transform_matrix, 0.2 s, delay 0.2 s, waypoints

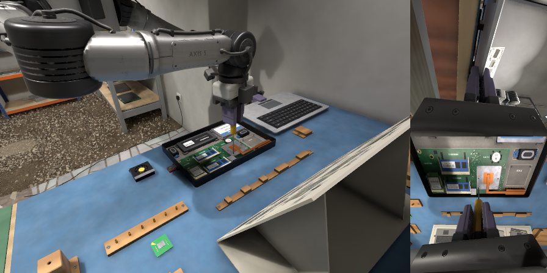R 579 -168 135, -1 0 -100, 50 87 0, 16. L 639 231 12, 75 -66 0, 0 0 100, 5. Base. Camera 659 -672 406, -26 80 -54, 96 26 -7
right matrix: -0.866 0.501 -0.007 0.579 0.501 0.866 0.002 -0.168 0.007 -0.002 -1.000 0.135; gripper: 0.016
left matrix: 0.657 0.001 0.754 0.639 0.754 -0.002 -0.657 0.231 0.001 1.000 -0.002 0.012; gripper: 0.005
base: 0.000 0.000 0.000

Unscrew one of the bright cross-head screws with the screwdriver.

right matrix: -0.970 -0.242 0.003 0.579 -0.242 0.970 0.003 -0.171 -0.004 0.002 -1.000 0.130; gripper: 0.000
left matrix: 0.658 -0.003 0.753 0.639 0.753 -0.002 -0.658 0.231 0.003 1.000 0.001 0.013; gripper: 0.000
